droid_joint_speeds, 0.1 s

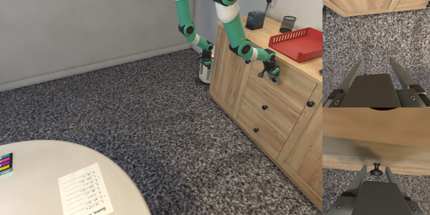R joints 0 22 50 -2 -40 1, 485 -208 649, 53 -3 -85, 0 -100 3, 56. L joints 0 4 51 0 -55 0, 229 200 524, 0 0 -100, 0 -100 0, 80. Torso joints 393. Base. Camera -603 -992 1461, 27 70 -66, 92 -39 -3

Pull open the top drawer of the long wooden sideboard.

[0.00, 0.00, 0.00, 0.00, 0.00, 0.00, 0.73, 0.00, 0.00, 0.00, 0.00, 0.00, 0.00, 0.00, 0.000, 0.000, 0.000, 0.00]
